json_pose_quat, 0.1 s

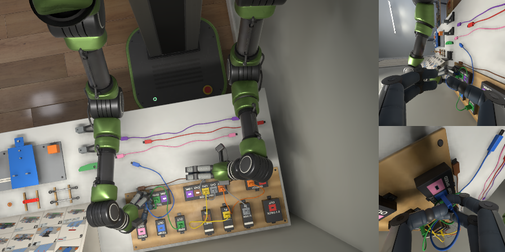R 598 -175 37, -22 59 -78, -90 19 39, 0, tips 0 1 122, 12 15 134, -12 -6 124. L 517 -34 154, -8 -95 -29, 12 28 -95, 14, tips 0 16 129, 12 -15 131, -12 -15 131. Base. Camera 461 -22 1401, -7 2 -100, 18 98 0
{"right": {"position": [0.598, -0.175, 0.037], "rotation": [0.088, -0.549, 0.767, 0.319], "gripper": 0.000, "thumb": [0.000, 0.001, 0.122], "index": [0.012, 0.015, 0.134], "middle": [-0.012, -0.006, 0.124]}, "left": {"position": [0.517, -0.034, 0.154], "rotation": [0.002, 0.071, 0.800, -0.595], "gripper": 0.014, "thumb": [0.000, 0.016, 0.129], "index": [0.012, -0.015, 0.131], "middle": [-0.012, -0.015, 0.131]}, "base": [0.000, 0.000, 0.000]}

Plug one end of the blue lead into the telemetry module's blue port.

{"right": {"position": [0.594, -0.178, 0.030], "rotation": [0.092, -0.546, 0.768, 0.321], "thumb": [0.000, 0.015, 0.111], "index": [0.012, -0.014, 0.116], "middle": [-0.012, -0.014, 0.118]}, "left": {"rotation": [0.001, 0.070, 0.801, -0.595], "gripper": 0.015, "thumb": [0.000, 0.017, 0.130], "index": [0.012, -0.015, 0.130]}}
